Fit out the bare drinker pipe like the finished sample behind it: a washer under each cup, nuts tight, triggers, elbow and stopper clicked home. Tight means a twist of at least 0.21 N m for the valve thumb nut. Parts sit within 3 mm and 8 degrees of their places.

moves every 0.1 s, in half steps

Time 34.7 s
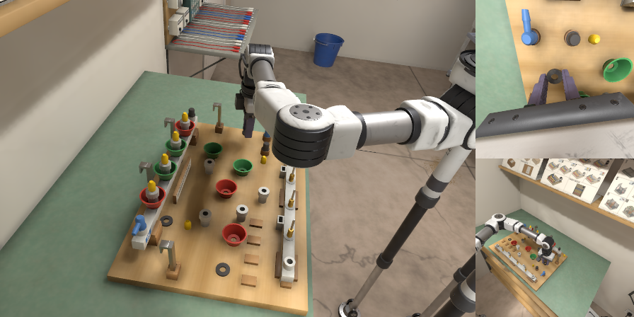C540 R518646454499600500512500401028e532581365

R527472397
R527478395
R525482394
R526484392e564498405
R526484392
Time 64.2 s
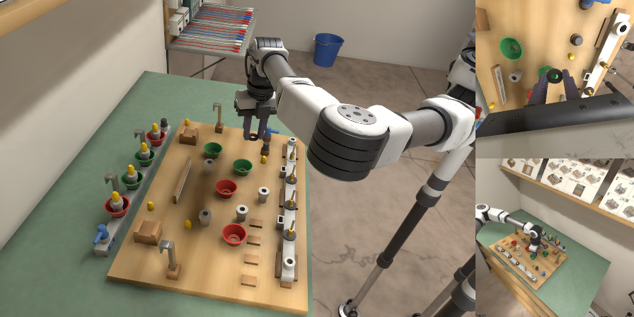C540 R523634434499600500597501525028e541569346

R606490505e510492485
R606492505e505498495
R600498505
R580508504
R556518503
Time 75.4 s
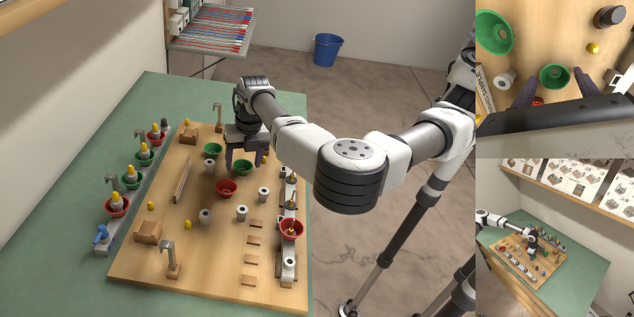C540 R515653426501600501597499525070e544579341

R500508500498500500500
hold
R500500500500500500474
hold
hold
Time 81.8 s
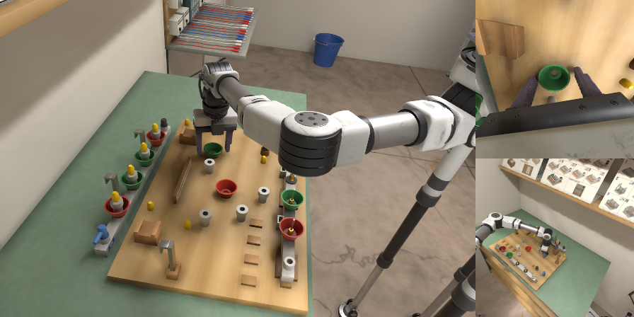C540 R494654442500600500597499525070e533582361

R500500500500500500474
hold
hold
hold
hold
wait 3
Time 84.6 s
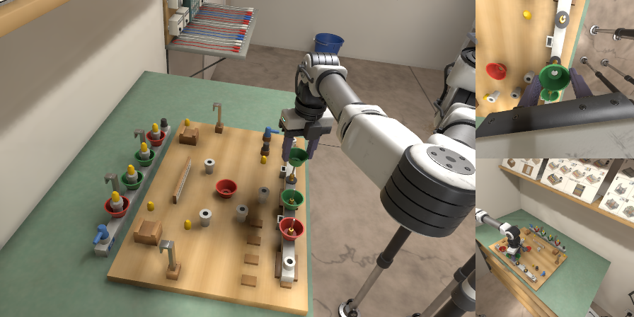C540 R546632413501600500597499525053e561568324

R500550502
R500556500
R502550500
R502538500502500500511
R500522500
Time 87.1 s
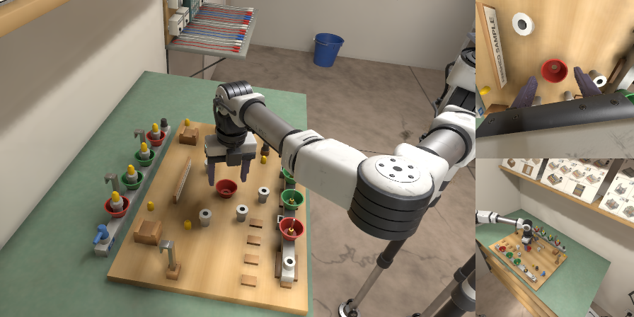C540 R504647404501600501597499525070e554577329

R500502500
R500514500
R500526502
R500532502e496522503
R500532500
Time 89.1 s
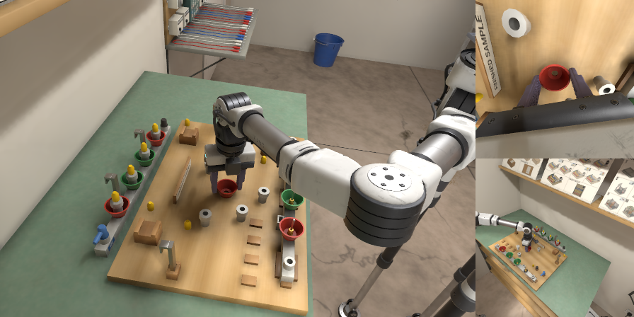C540 R504652405501600501597499525053e554580329

R526446519
R548450534
R565456547
R574460552
R580464554
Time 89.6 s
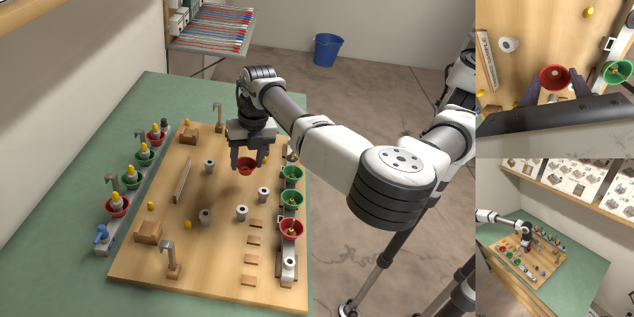C540 R518639414500600500597500525053e553573331

R580466554e483484520
R580468556e479486524
R580470556e473486535
R580472556
R578478554
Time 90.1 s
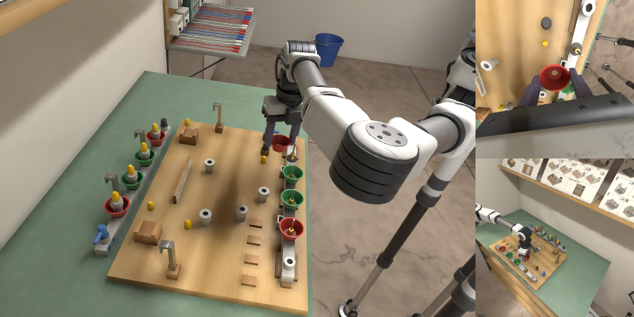C540 R539631428500600500597500525053e547568338

R563492544
R544506532
R522508517
hold
hold
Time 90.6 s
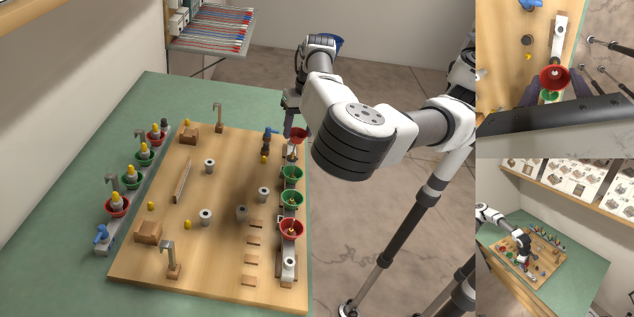C540 R549631435501600500597499525053e542567345

hold
R500522500
R500544500
R502556500
R500556500
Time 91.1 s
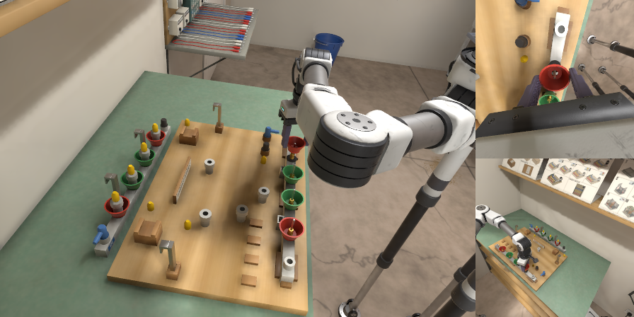C540 R549640435501600500597499525053e542571345

R500546498
R500532500500500500511
R502516500
R500504500
hold
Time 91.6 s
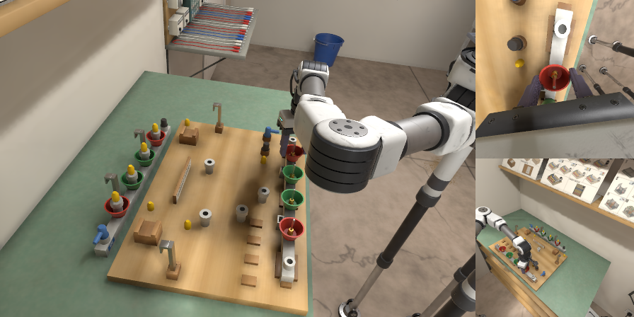C540 R549646435501600500597499525060e541574346

hold
hold
R500500500
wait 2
R500468500
R496438498500498500478
R486430484500486500500
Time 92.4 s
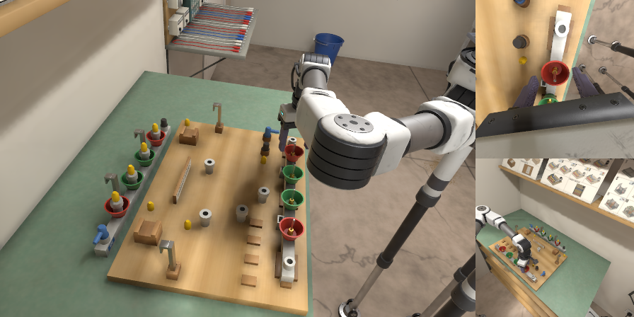C540 R549639435501600500597499525064e542571345

R472442470500470500500
R448464449500450500500
R432486433500434500500
R423502424500424500500e550502440
R423512422500422500500e544510451
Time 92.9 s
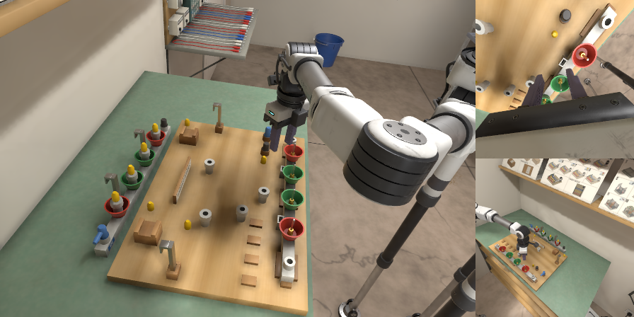C540 R535631421501600500574499567042e552566332

R423518422500424500500
R425518424500424500500
R425518424498424502500
R425520424498424502500
R423520424500424500500
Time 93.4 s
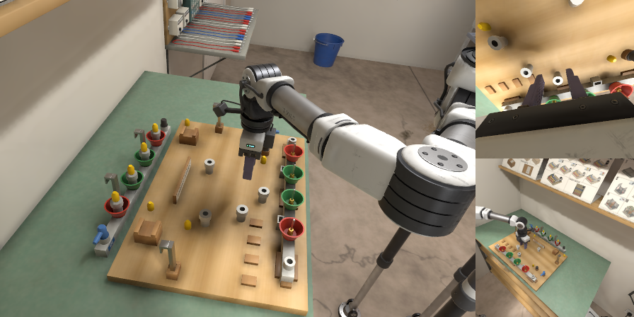C540 R515636401501600500512500599042e561568324

R425520424500424500500
R425522424500426502500
R428526428498428502500
R441530442498440500500
R459532459500458500500
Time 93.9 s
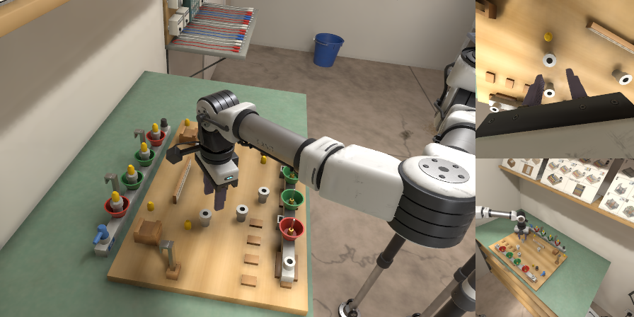C540 R496643382501600500448500586042e562571322

R478520479500478502500
R493506493
R498500500
hold
R500502500
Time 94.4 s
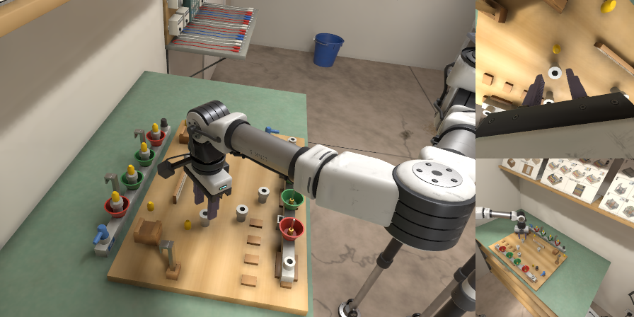C540 R493645379500600500440500580042e562573323

R500508500
R502518502
R500526502
R500530502
R500520500
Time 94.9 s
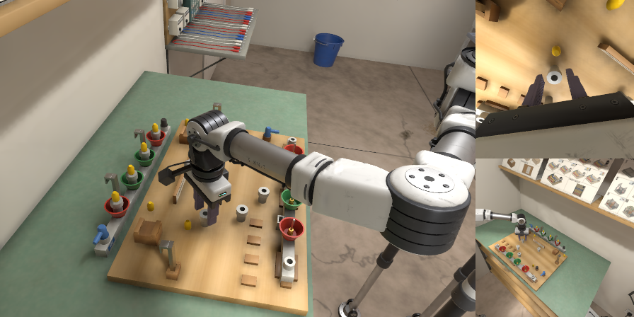C540 R493651380500600500440500580042e561575323

hold
hold
R500500500500500500476
hold
hold
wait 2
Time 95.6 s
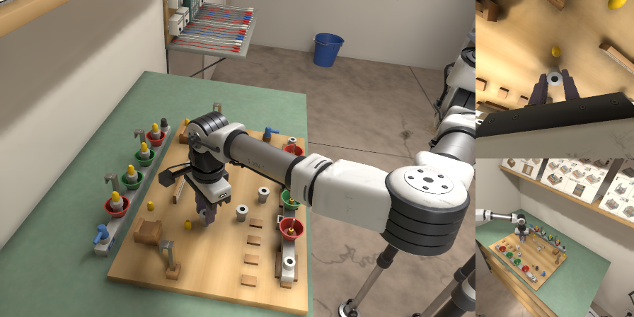C540 R493651380500600500440500580027e561575323

hold
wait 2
R512478498500490500500
R529456494500480500500
R554446487500462500500e546470470
R575448483502448500500e561468463
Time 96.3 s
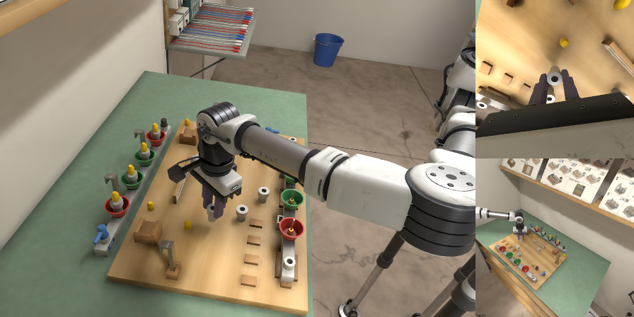C540 R499644378500600500429500570026e566571319

R587450481500438498500e572468459
R591452479500436498500e575464463
R593458480500434498500e581460468
R593462480500434498500e584460472
R595462480500434498500
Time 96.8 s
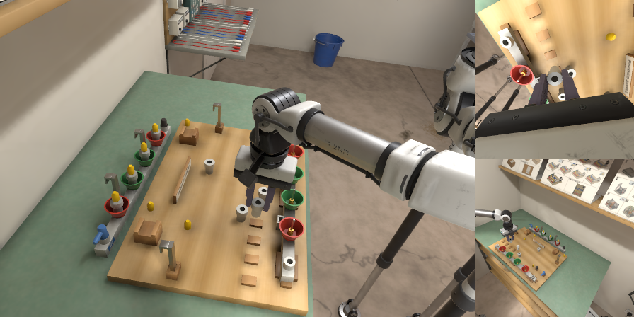C540 R523632373500600500402500519026e587561310

R593468480500436498500
R577484484500446498500
R554500489500462498500
R527506493500480498500
hold
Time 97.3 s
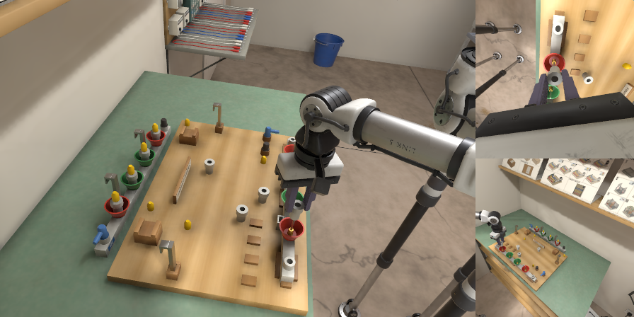C540 R540628369501600500402501478026e604555307

R500500500
hold
R500502500
R500518500
R502534500
R500546500
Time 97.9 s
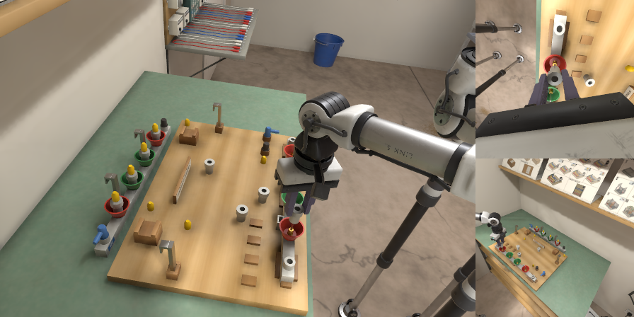C540 R540632369501600500402501478026e603557307

R500548500500498500500
R500542500
R502530500500508500500
R502516500500546500500
R500506500500588500500e501518496
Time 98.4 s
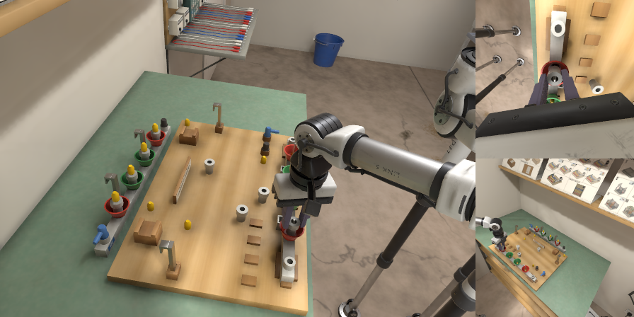C540 R540641369501600500400501490026e601561306

R500504500500610500500
R500504500500614500500
R500504500500614500500
R500504500500614500500
R500504500500614500500
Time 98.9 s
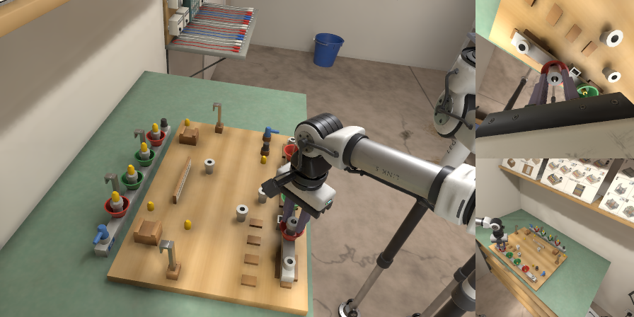C540 R540641369501600500440500580026e602564306

R500504500500616500500e502518496
R500504500500616500500
R500504500500614498500
R500504500500614498500
R500504500500614500500
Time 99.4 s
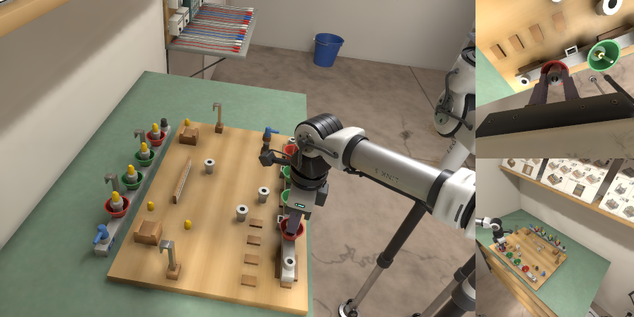C540 R540641369501600500539500592026e602566305

R500504500500614500500
R500504500500614498500e502510496
R500504500500616498500
R500504500500616500500
R500504500500614500500
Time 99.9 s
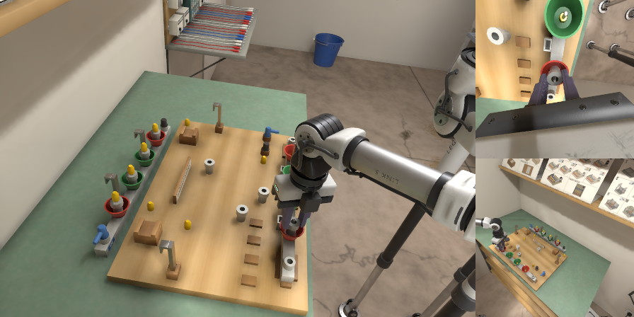C540 R540641369500600500599500513026e602567305

R500504500500614498500e500508498
R500504500500614498500
R500504500500614500500
R500504500500616500500
R500504500500616500500
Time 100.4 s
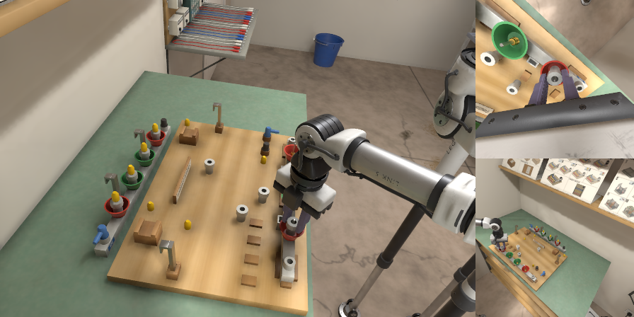C540 R540641369500600501561500421026e602568305

R500504500500614500500e498512500
R500504500500606500510
R500504500500568500500
R500504500500526500500
hold
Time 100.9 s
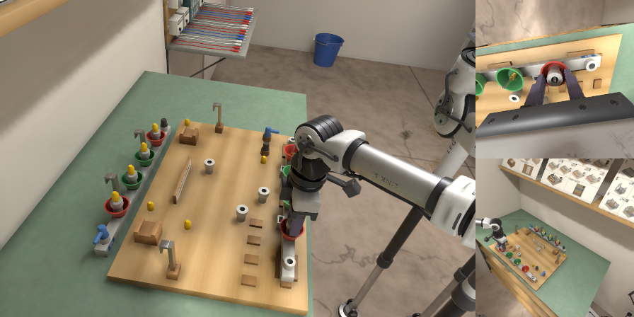C540 R540642369501600501494501400036e602570305

R500500500500494500500
R502498500500454500500
R500500500500412500500
R500500500500390500500
R500500500500386500500
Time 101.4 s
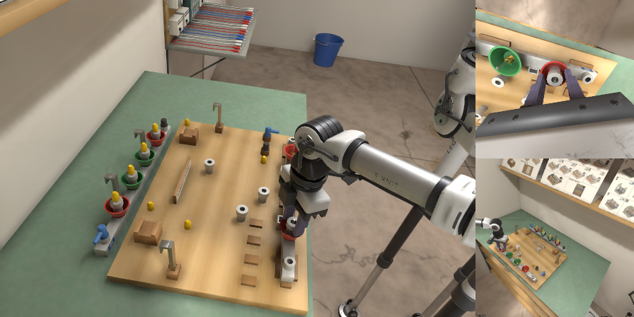C540 R540642369500600501545500411036e602569305

R500500500500386500500
R500500500500388500500
R500500500500388500500e500498500
R500498500500386500500
R500498500500386500500
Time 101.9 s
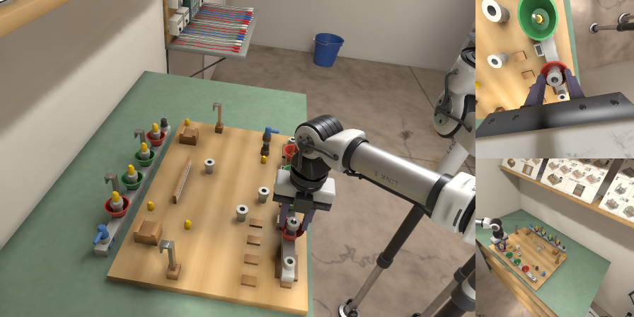C540 R540642369501600500600499494036e602568305

R500500500500386500500
R500500500500386500500
R500500500500388500500e500500500
R500500500500388500500
R500500500500386500500
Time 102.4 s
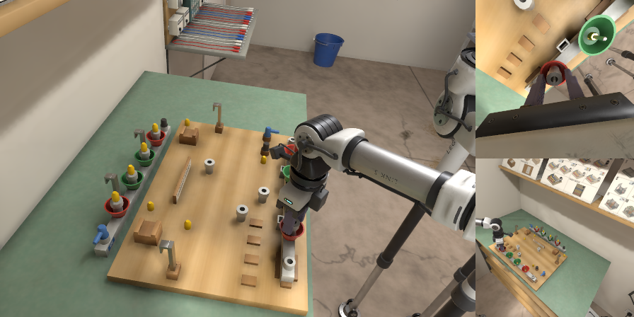C540 R540642369501600500555499583036e602566305

R500500500500386500500
R500500500500386500500
R500500500500388500500
R500500500500388502500e500496502
R500500500500386502500
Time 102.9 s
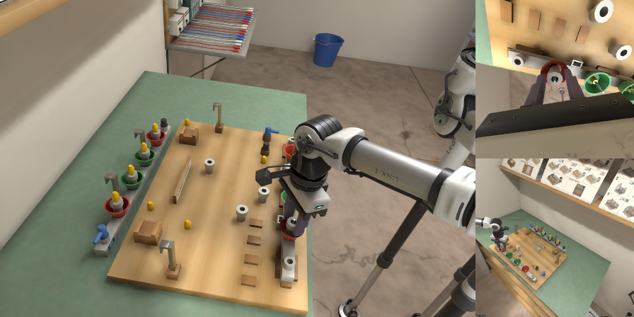C540 R540642369501600500456500590036e602564305

R500498500500386500500
R500498500500386500500
R500500500500386500500
R500500500500388500500
R500500500500396500500
